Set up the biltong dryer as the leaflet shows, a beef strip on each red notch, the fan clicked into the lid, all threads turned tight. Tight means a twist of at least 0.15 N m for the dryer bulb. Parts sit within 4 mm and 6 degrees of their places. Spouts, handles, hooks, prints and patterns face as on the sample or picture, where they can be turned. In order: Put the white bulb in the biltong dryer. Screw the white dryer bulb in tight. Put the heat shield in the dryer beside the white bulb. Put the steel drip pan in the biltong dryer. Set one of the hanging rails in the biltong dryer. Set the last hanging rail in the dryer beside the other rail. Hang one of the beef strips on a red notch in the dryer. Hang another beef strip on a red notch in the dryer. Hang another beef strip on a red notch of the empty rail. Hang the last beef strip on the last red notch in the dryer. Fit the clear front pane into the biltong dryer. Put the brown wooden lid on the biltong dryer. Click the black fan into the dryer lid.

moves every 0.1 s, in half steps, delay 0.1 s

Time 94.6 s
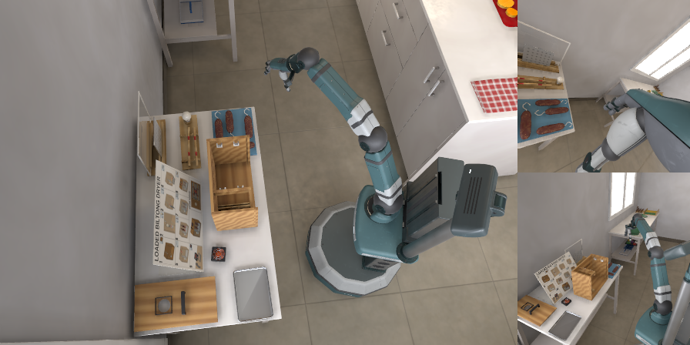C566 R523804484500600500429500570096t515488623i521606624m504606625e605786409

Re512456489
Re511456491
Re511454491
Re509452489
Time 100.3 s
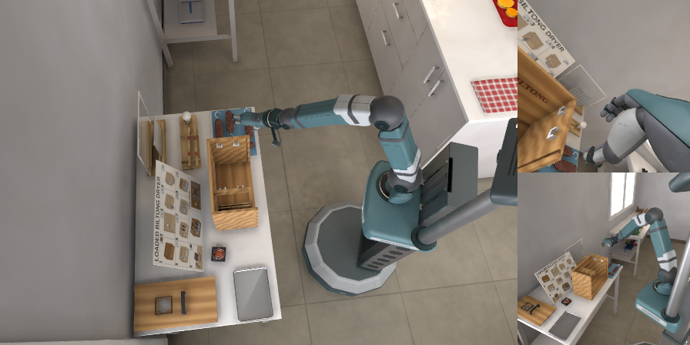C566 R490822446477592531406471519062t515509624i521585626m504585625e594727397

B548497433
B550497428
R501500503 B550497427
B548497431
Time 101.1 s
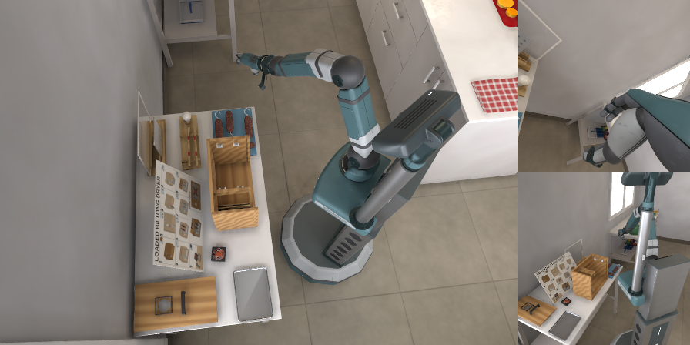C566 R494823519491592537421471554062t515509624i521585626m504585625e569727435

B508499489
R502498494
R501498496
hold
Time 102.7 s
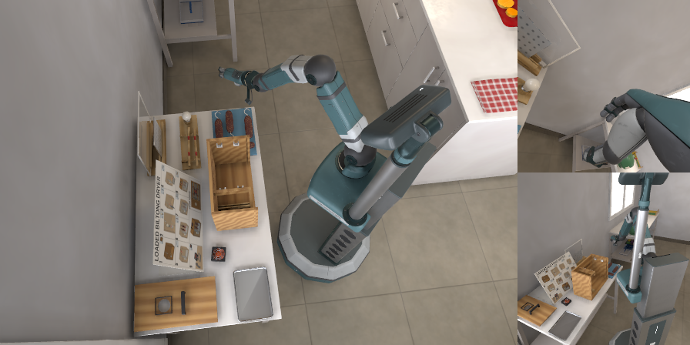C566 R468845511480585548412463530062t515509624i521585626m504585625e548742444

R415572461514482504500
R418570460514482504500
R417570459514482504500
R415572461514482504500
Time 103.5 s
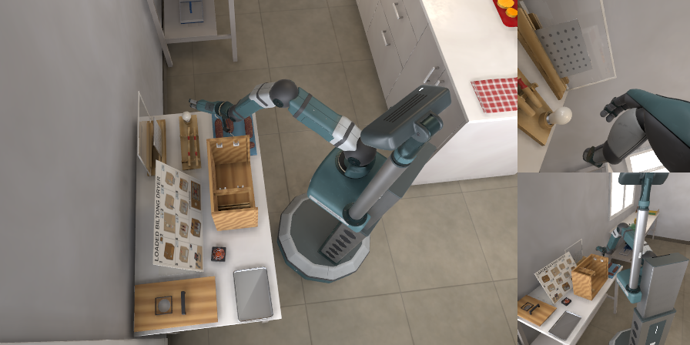C566 R434874497464573558410455500062t515509624i521585626m504585625e526772445

R440550470509490504500
R458534480507492504500
R473520487505496503500
R487510491
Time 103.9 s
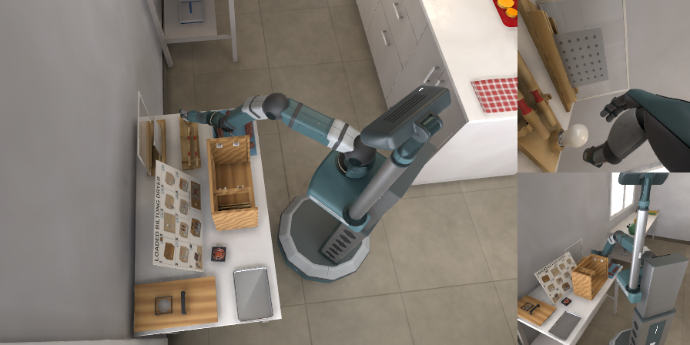C566 R422884492458568560412453491062t515509624i521585626m504585625e520790442

hold
R500500500500500500500
hold
R499502502
R492516509
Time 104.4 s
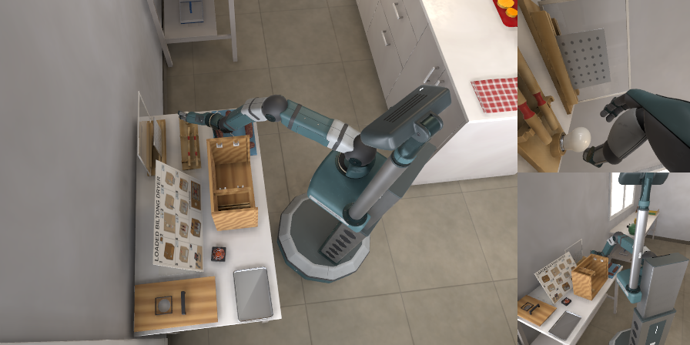C566 R422884491457568560412453491062t515509624i521585626m504585625e519791442

R486532517500502500500
R485542523
R485540523500502500500
R486532517
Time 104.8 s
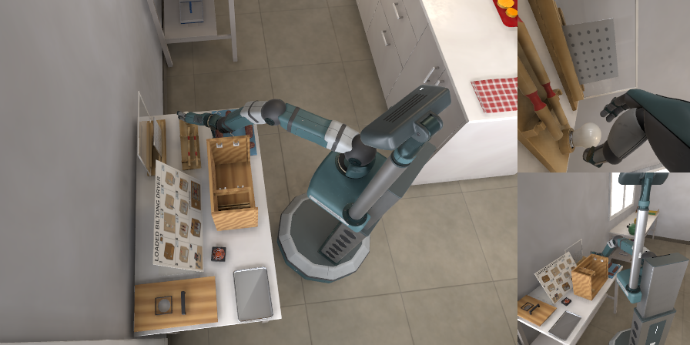C566 R419892496458568560412453492062t515509624i521585626m504585625e519802443

R491522511
R497512505
R499502502
hold
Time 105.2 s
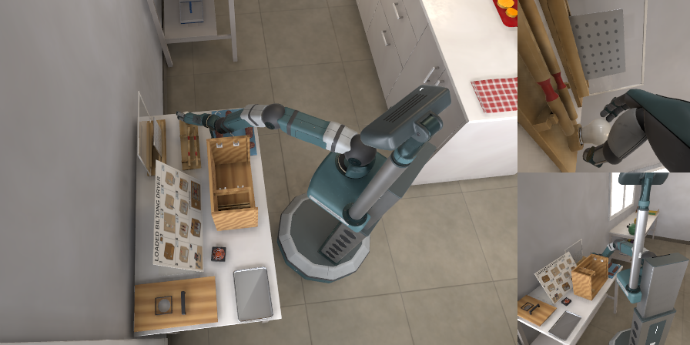C566 R417895497459568561412453492062t515509624i521585626m504585625e520807443

hold
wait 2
R504488493
R510476485
R515460477499498502500
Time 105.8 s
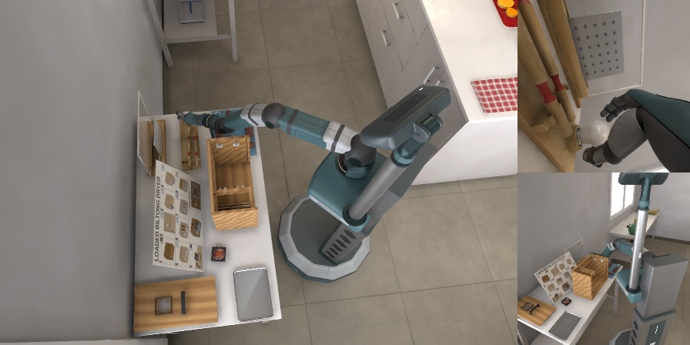C566 R418893496458568560412453492062t515509624i521585626m504585625e519803443

R520452473
R518458476500498500500
R513472484
R504486493
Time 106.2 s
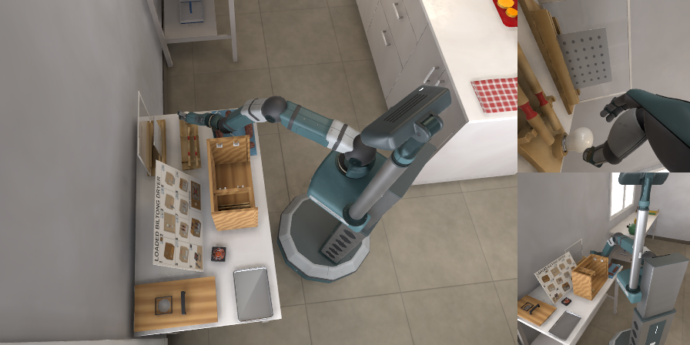C566 R422884491457568560413452491062t515509624i521585626m504585625e519791442

R501496498
hold
hold
R498500503
R497500505
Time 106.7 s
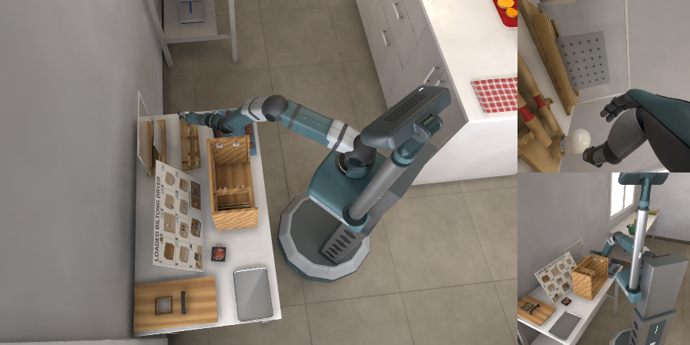C566 R422884490457568560412453491062t515509624i521585626m504585625e519790442

hold
hold
hold
R496510507
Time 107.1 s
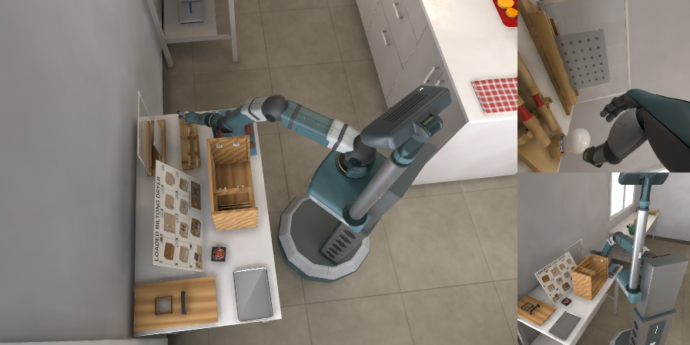C566 R421884491457568560412453491062t515509624i521585626m504585625e519790442

R491524513
R487534520500502500500
R485538523
R487534520
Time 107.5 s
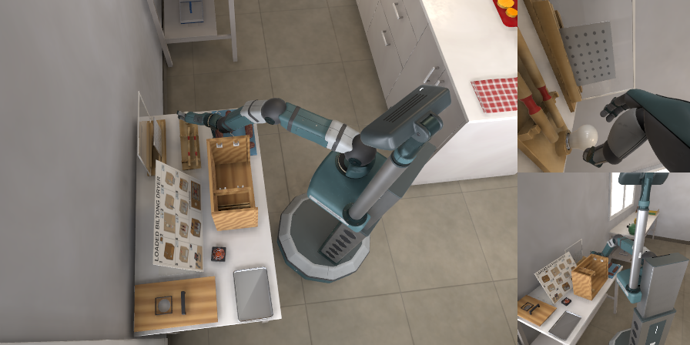C566 R419889494458568560412453492062t515509624i521585626m504585625e519796443

R490526512500500500500
R492518509500500500500
R494514508
R497508505
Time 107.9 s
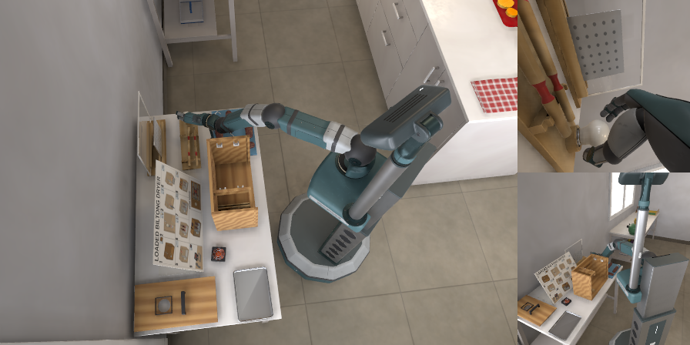C566 R417895498458568561412453492062t515509624i521585626m504585625e520807443

R499502502500500500500
R500498500
hold
R501498498
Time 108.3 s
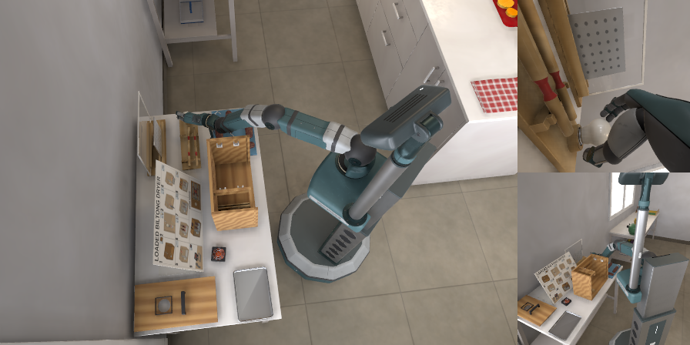C566 R417895498458568561412453492062t515509624i521585626m504585625e520808443

R504488493
R510476485500498500500
R515462477
R520454473500498500500
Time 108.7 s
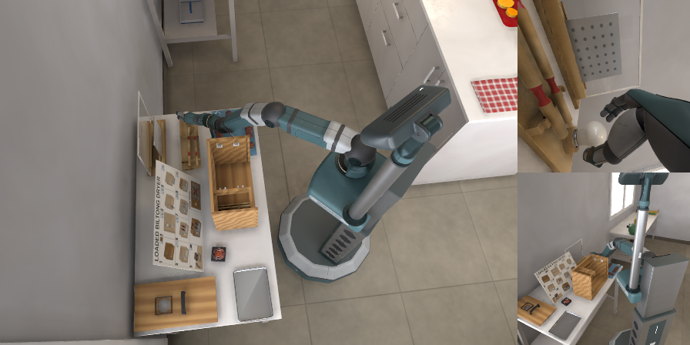C566 R418892496458568560412453492062t515509624i521585626m504585625e519803443

R518458476500498500500
R513470484
R504486493
R501496498
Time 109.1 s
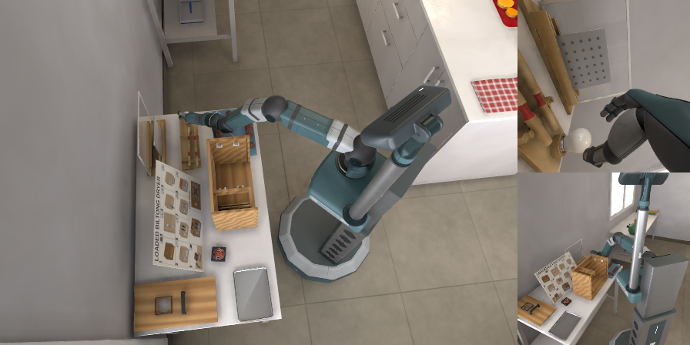C566 R421884491457568560412453490062t515509624i521585626m504585625e519791442

hold
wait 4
R496510507
R490522515
R486534522500502500500
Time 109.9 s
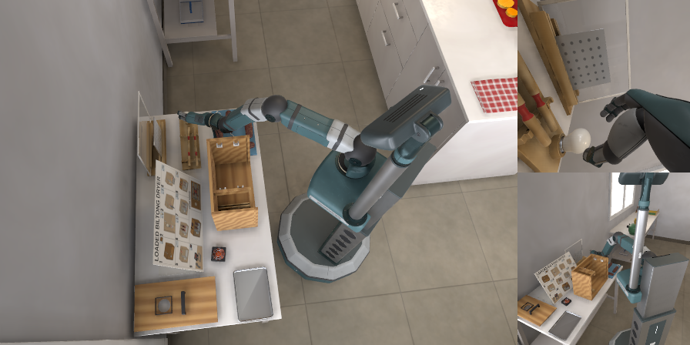C566 R421886492457568560412453491062t515509624i521585626m504585625e519794442

R485538523
R485534519500502500500
R488526514
R492518512
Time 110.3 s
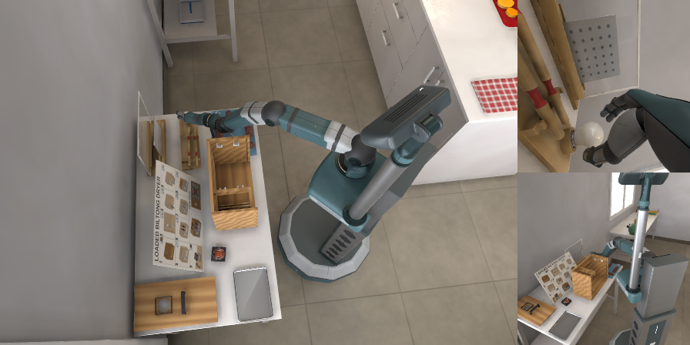C566 R418892496458568560412453492062t515509624i521585626m504585625e519802443

R494514508
hold
hold
R500498500
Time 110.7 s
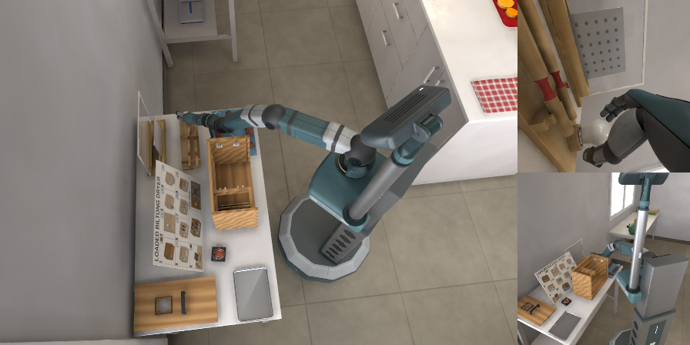C566 R417895498459568561412453492062t515509624i521585626m504585625e520808443

hold
Rt500505500i500495500m500495500
hold
R500500500t500505500m500495500
Rt500504500i500495500m500495500
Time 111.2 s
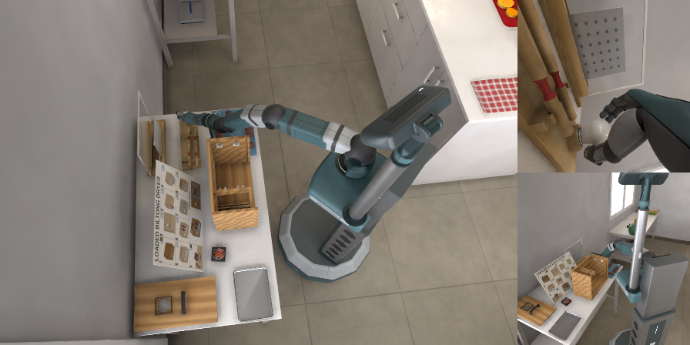C566 R417895498459568561412453492054t515512624i521581626m504581625e520808443

Rt500504500i500495500m500495500
Rt500504500i500495500m500495500
Rt500504500i500495500m500495500
Rt500504500i500494500m500495500
